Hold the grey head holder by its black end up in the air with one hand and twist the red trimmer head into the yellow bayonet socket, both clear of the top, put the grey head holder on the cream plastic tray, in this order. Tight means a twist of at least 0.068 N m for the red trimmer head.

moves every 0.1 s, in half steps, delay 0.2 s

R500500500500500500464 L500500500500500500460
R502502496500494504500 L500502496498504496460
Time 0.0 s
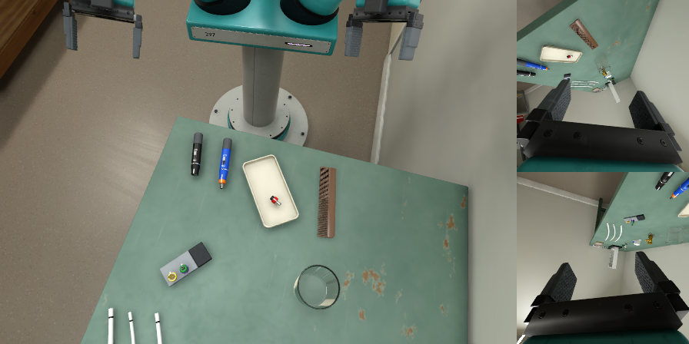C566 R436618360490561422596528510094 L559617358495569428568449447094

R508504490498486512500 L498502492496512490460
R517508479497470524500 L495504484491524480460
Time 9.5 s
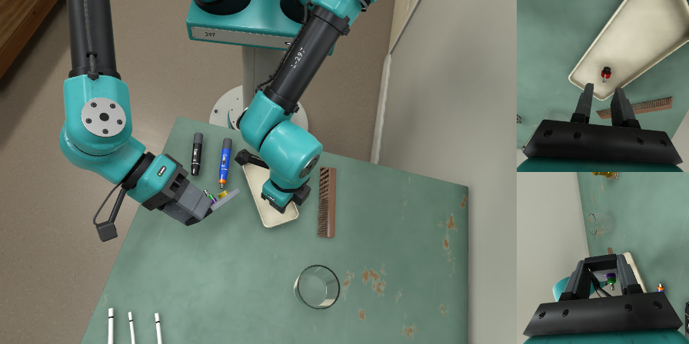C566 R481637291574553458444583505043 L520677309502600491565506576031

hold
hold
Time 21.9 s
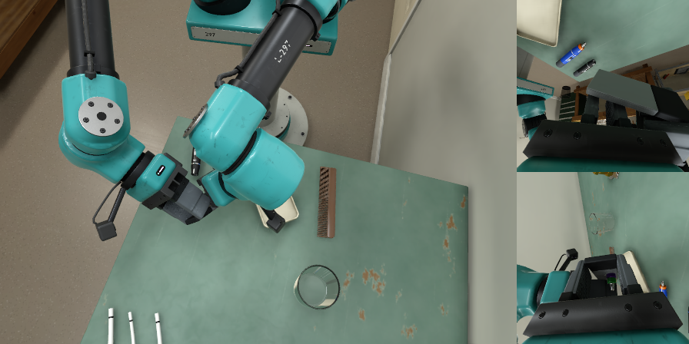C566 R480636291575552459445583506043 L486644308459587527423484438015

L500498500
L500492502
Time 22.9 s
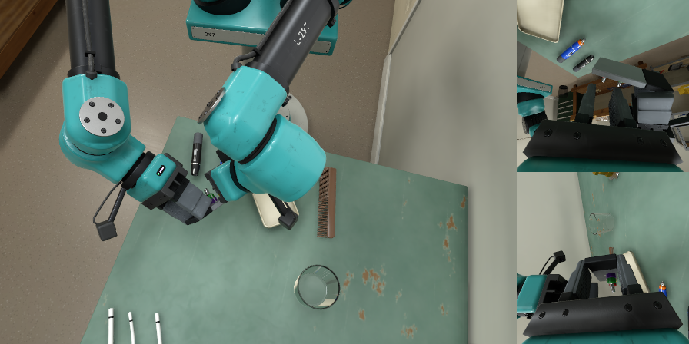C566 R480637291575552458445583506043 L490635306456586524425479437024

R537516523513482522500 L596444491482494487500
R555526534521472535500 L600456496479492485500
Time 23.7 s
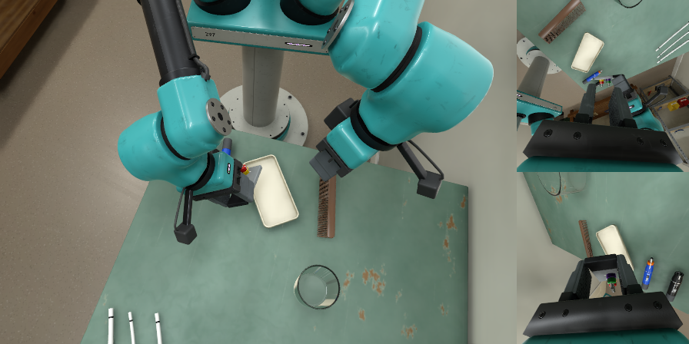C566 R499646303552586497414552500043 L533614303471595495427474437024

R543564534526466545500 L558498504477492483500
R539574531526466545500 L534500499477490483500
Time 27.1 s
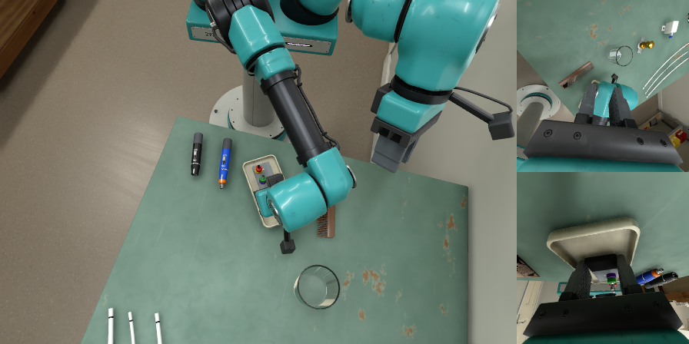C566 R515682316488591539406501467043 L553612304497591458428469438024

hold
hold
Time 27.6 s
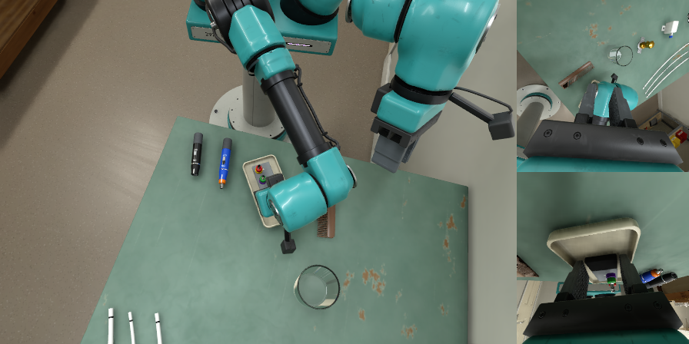C566 R515682316487591539406501466051 L553612304497591458428469438024

R482450501472500495500
R470448503464500491500
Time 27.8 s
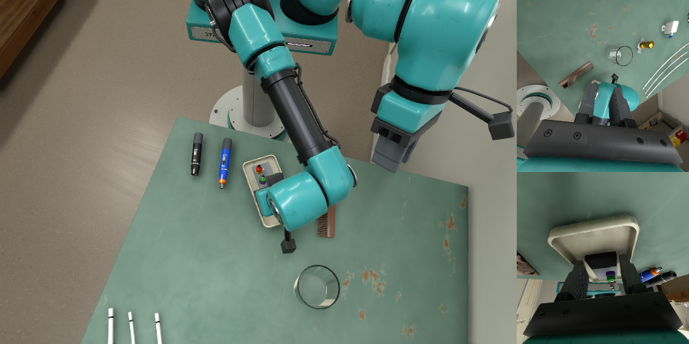C566 R515680316487591539406501466051 L553612304497591458428469438024

R464458505460498491500
R458464506456498490500
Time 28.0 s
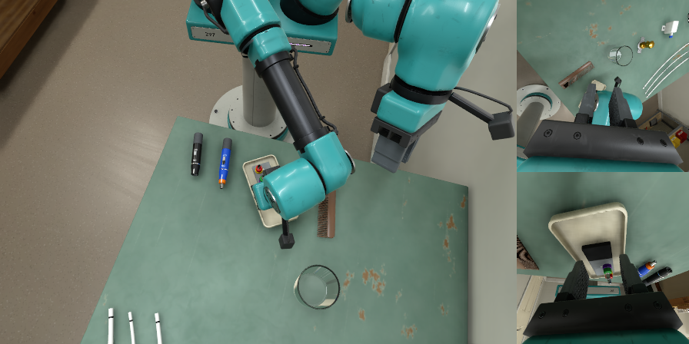C566 R513675316489595529406499466051 L553612304496591458428469438024

R450462508450498488500
R440462508446498486500
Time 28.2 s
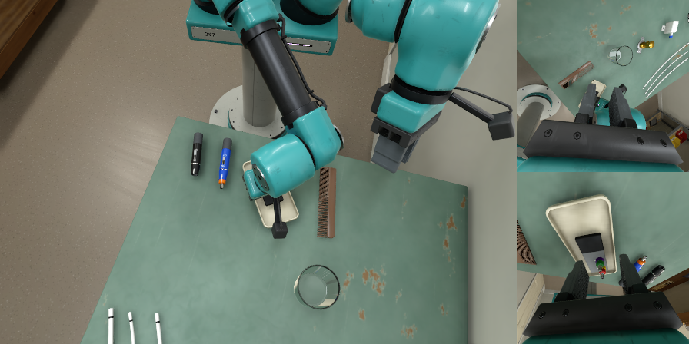C566 R509670316492599515406498466051 L553612304496591458428469438024

R444468508448500488500
R450472508450500488500
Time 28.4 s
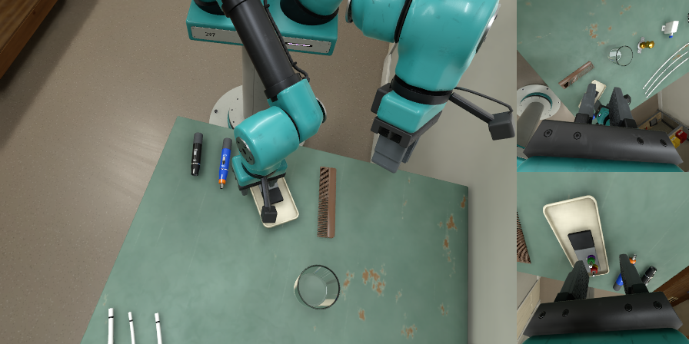C566 R503666317497600496406496466051 L553612304496591458428469438024

R466480505464498491500
R478488505478498493500
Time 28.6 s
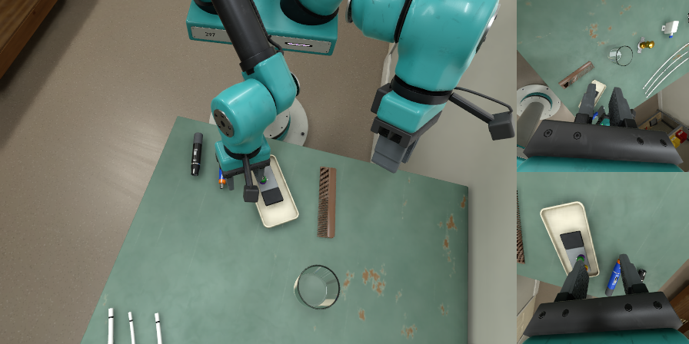C566 R497662318501597476406493467051 L553612304496591458428469438024

R492496502488498498500
hold
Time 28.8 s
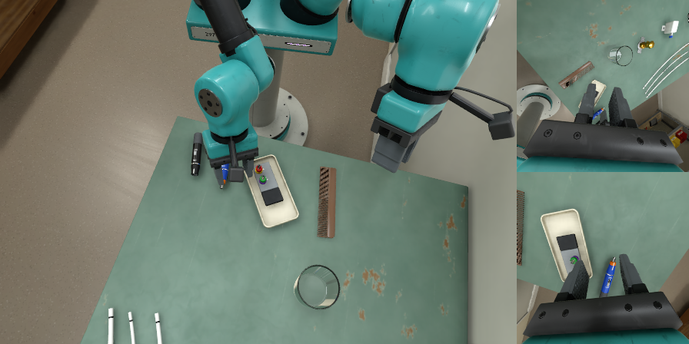C566 R493660319505593463406492467051 L553612304496591458428469438024

hold
hold
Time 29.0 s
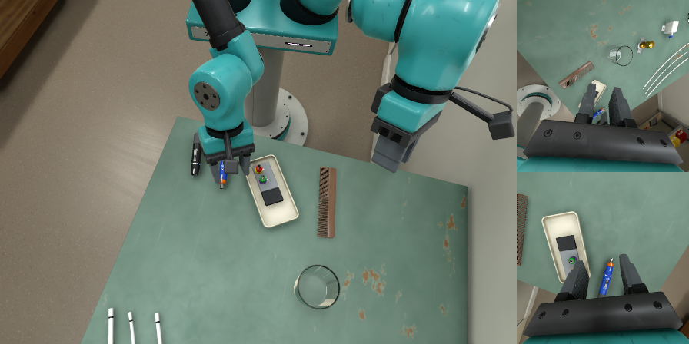C566 R492659319506591458406492467051 L553612304496591458428469438024

hold
hold
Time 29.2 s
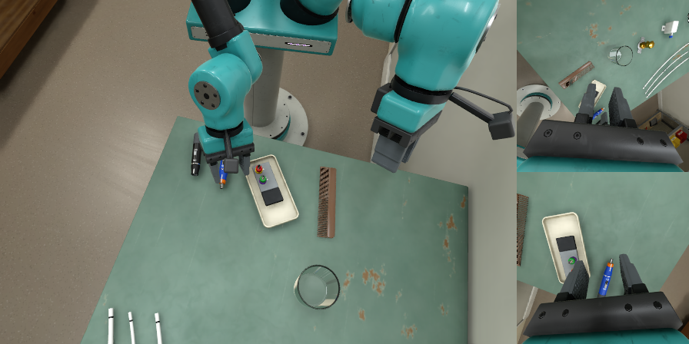C566 R492659319507590458406491467051 L554612304497591458428469438024

hold
hold
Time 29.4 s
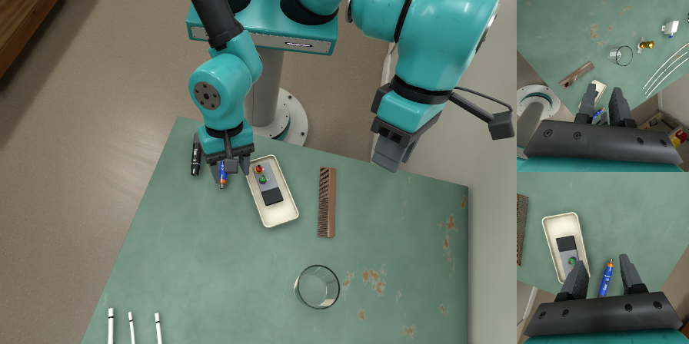C566 R492659319506590458406491467051 L554612304497591458428469438024

hold
hold
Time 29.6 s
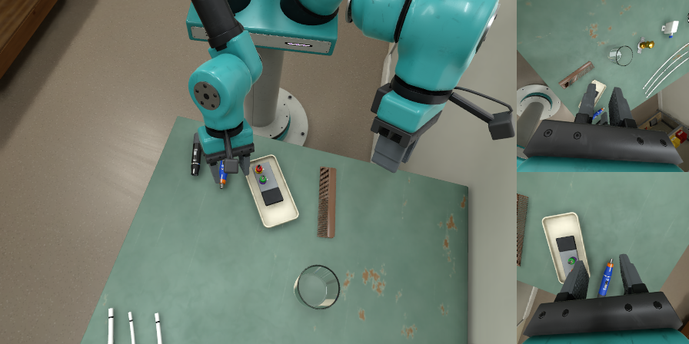C566 R492659319506591458406491467051 L554612304497591458428469438024

hold
hold
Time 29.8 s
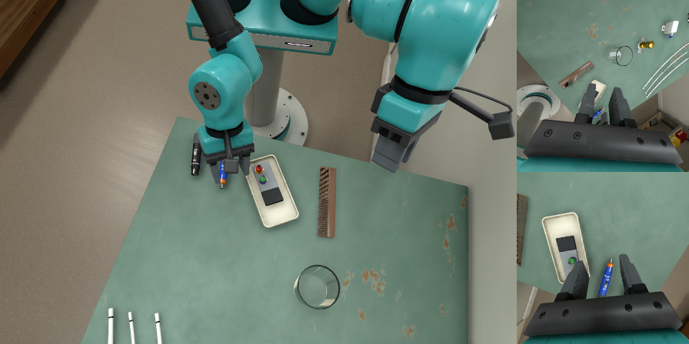C566 R492659319506591458406491467051 L554612304497591458428469438024

done
